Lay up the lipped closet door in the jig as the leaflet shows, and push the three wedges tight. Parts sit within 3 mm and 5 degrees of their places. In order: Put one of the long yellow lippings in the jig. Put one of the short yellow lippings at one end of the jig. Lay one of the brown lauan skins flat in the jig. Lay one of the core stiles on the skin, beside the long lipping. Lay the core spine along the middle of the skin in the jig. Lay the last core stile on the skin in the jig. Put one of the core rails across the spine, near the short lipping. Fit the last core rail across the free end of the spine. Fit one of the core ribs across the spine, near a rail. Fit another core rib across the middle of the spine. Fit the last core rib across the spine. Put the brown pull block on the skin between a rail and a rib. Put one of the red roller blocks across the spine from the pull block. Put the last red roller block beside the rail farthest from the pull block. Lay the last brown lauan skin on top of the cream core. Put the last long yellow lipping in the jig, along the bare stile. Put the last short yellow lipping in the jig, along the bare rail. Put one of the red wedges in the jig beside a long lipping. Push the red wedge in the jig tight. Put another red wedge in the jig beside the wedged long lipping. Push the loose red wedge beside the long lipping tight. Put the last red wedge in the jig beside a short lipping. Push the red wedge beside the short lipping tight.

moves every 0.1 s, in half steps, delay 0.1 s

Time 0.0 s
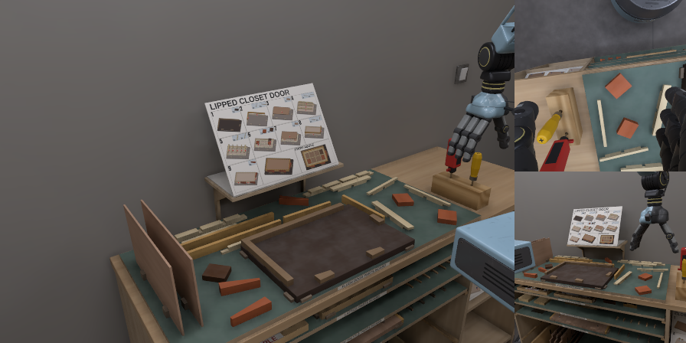C524 R670619560501600500407501463152t500408676i530590678m500590678r470590678e671471475

hold
B502500504
B506500515
B511500529
R495500503 B516501543
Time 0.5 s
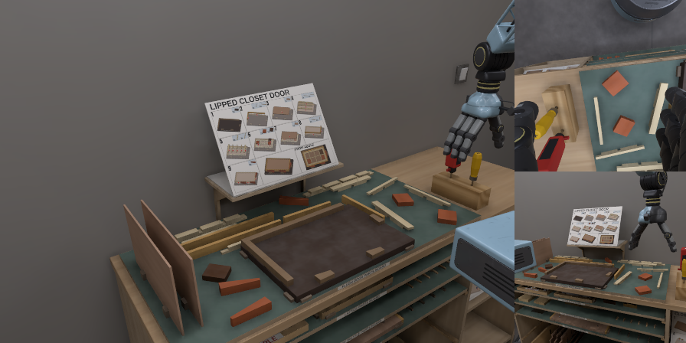C524 R664619562500600500408500461152t500408676i530590678m500590678r470590678e669471477

R496500501 B520501555
R496500501 B523501562
B525502566
R498500499 B526502568
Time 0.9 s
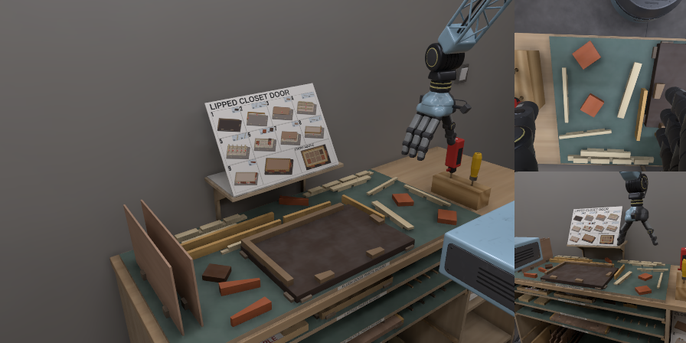C524 R630619570500600500416501446152t500408676i530590678m500590678r470590678e651471486

B525502564
B523501558
B519501549
B514501538
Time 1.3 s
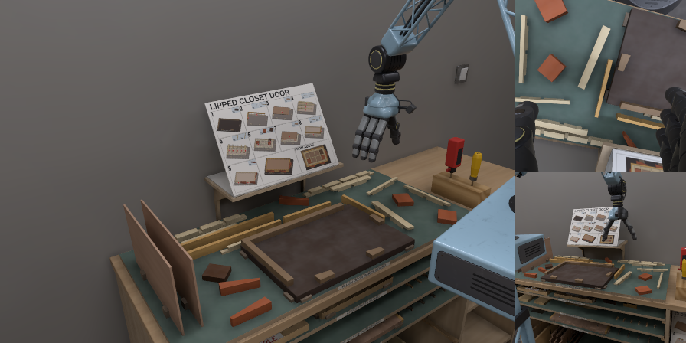C524 R591619573501600500427501431152t500408676i530590678m500590678r470590678e626471494

R503498499 B509500525
R504498499
R506500502
hold
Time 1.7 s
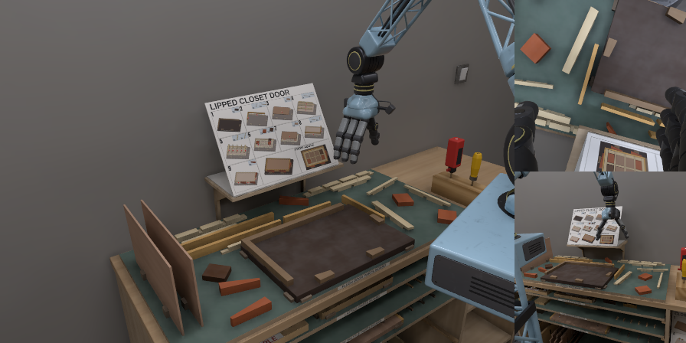C524 R579619572501600500432501427152t500408676i530590678m500590678r470590678e616471496

hold
R497500497
R494498481502502501500
R487498462503504503500
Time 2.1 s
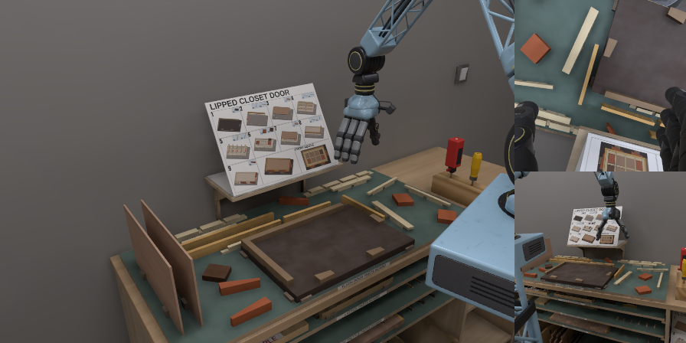C524 R579619572501600500432501427152t500408676i530590678m500590678r470590678e616471496

R480496445506506506500
R477498436508508507500
R475498435506508506500
R476498438504508506500
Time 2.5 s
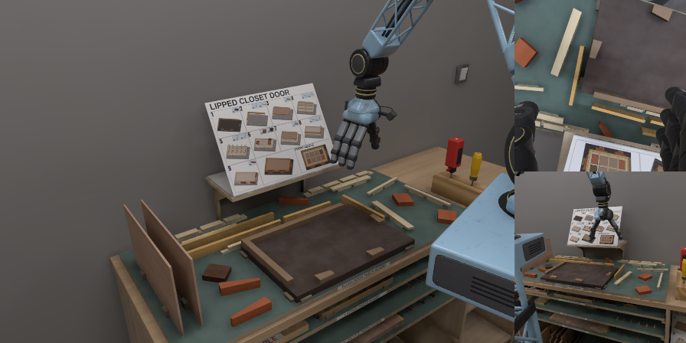C524 R575619560497600506428501431152t500408676i530590678m500590678r470590678e615465489

R476498438506508506500
R478498434506508506500
R474498431506508508500
R472498430506508508500
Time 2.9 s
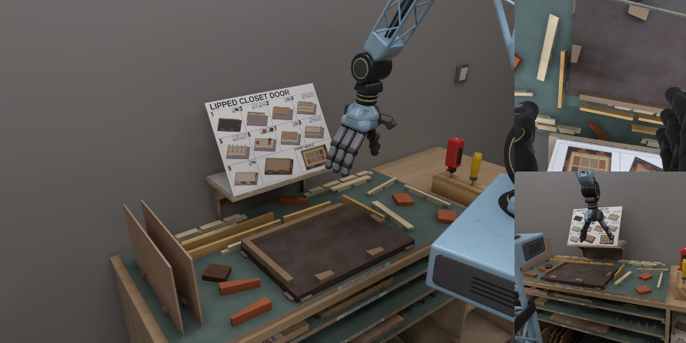C524 R569618546492599511424501436152t500408676i530590678m500590678r470590678e612459480

R474498431506508506500
R474498432506508506500
R475498435506508506500
R478498438507508504500
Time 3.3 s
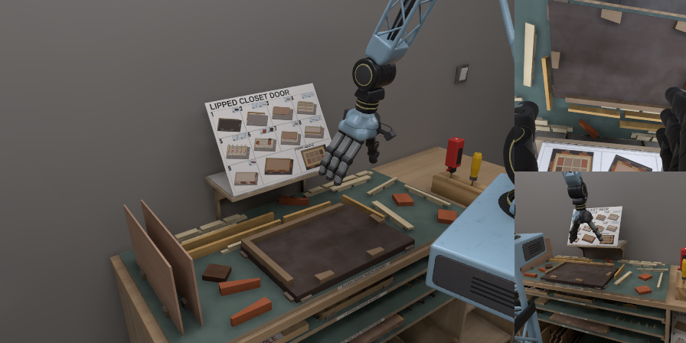C524 R564618533488598516420500440152t500408676i530590678m500590678r470590678e609454470

R476498438507508504500
R475498435509508505500
R479498443507506504500
R481500454505506504500
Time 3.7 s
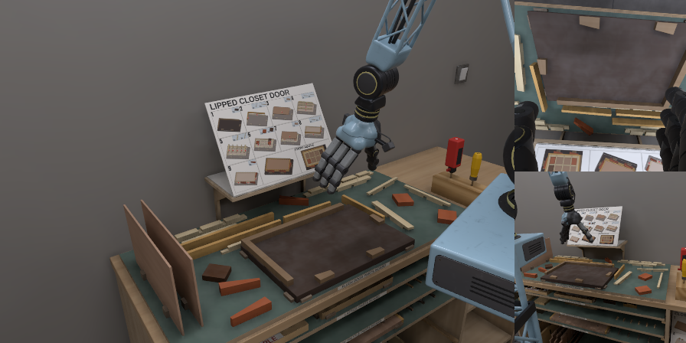C524 R558617518485596523416500445152t500408676i530590678m500590678r470590678e602450459

R491500476
R496500492
hold
hold
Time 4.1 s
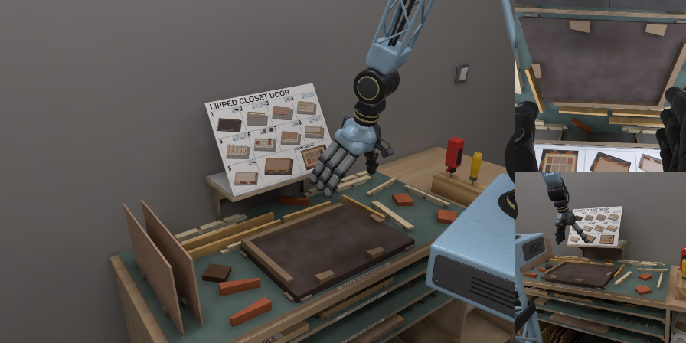C524 R557617514485596525415500447152t500408676i530590678m500590678r470590678e598448453

R480498485e496500494
R459494470498502499500e483498482
R445490461497502497500
R438490457495502496500
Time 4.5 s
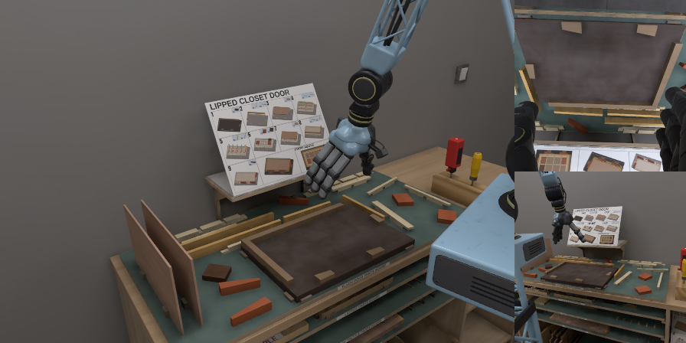C524 R553617511485596524415500448152t500408676i530590678m500590678r470590678e597448451

R428490451495502496500
R419490444494504498500
R421490445494504498500
R432490450
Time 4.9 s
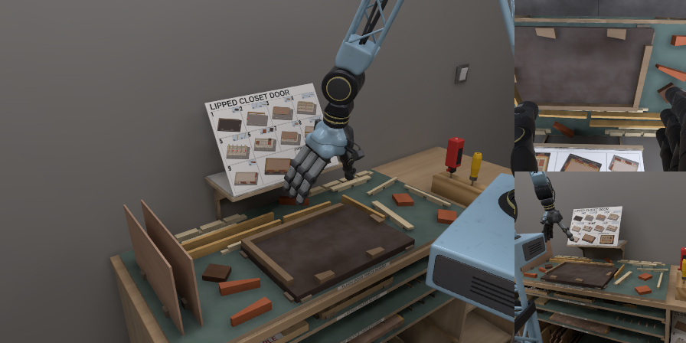C524 R535614499488597521413500450152t500408676i530590678m500590678r470590678e590448445

R430488450494502498500
R422488443492502498500
R423490445494502498500
R430492450494502498500
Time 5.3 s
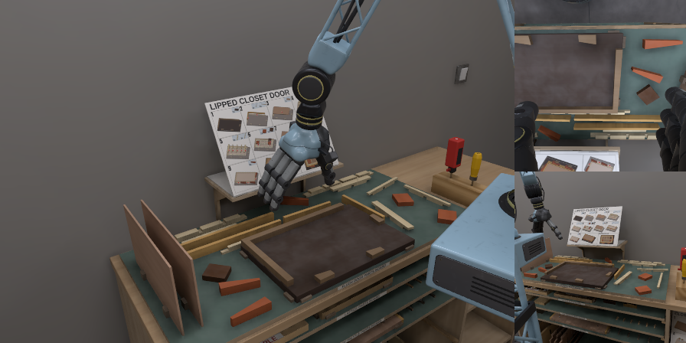C524 R522612489490598518412500452152t500408676i530590678m500590678r470590678e584449441

R428488449494502498500
R421488445494502498500
R425490446494504498500
R431490452494504498500
